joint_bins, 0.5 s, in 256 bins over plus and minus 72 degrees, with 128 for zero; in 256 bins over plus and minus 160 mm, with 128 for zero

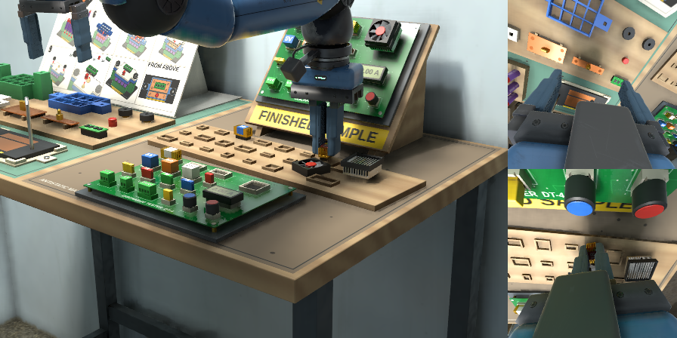R joints 11 28 63 0 -91 -19, 593 -315 853, 1 0 -100, 14 -99 0, 13. L joints -5 16 101 0 -111 13, 532 174 956, 9 -1 -100, 14 -99 2, 94. Torso joints 747. Base. Camera -413 -874 1217, 78 53 -33, 56 -83 -2

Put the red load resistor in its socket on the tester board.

125 118 150 128 116 160 0 128 128 128 128 128 128 255 128 128 128 128
